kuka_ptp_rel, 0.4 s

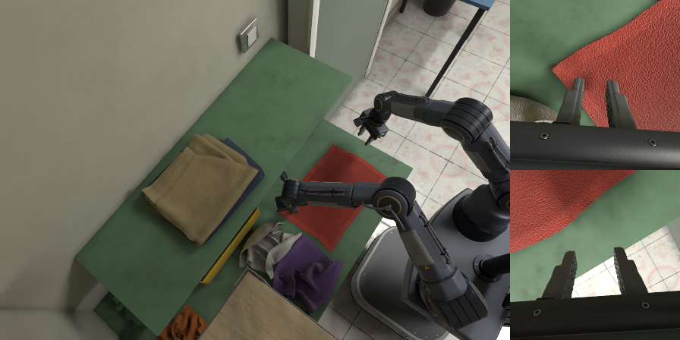R joints -27 53 -51 91 38 48 -96, 532 -225 859, 8 15 -99, 88 -47 0, 40. L joints -28 72 -58 67 44 58 -63, 620 172 828, 7 -6 -100, -65 -76 0, 23. Torso joints 502. Base. Camera 410 489 2070, 31 -27 -91, -80 -59 -10

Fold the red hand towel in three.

R: PTP_REL {A1 -4.78, A2 -4.05, A3 -2.97, A4 10.98, A5 4.34, A6 -6.79, A7 8.80}
L: PTP_REL {A1 -5.37, A2 -3.73, A3 -1.34, A4 7.80, A5 3.94, A6 -4.08, A7 2.46}
L: GRIP(35.3)
